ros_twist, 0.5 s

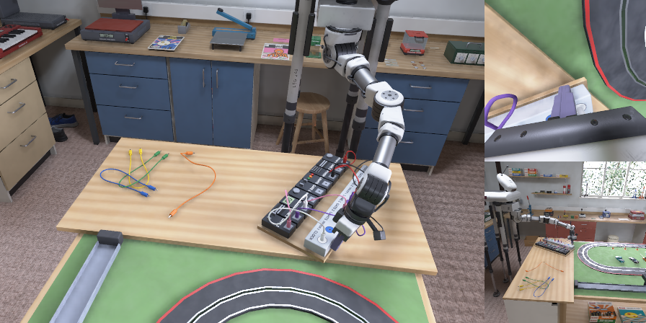R 926 16 38, 5 -27 -96, 86 -49 18, 0. Base. Camera 1732 -155 890, -80 -11 -58, -16 99 2

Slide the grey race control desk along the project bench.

twist: {linear: {x: -0.009, y: -0.032, z: 0.000}, angular: {x: 0.00, y: 0.02, z: -0.06}}
gripper: {position: 0.000}
cmd_vel: {linear: {x: 0.000, y: 0.000}, angular: {z: 0.003}}
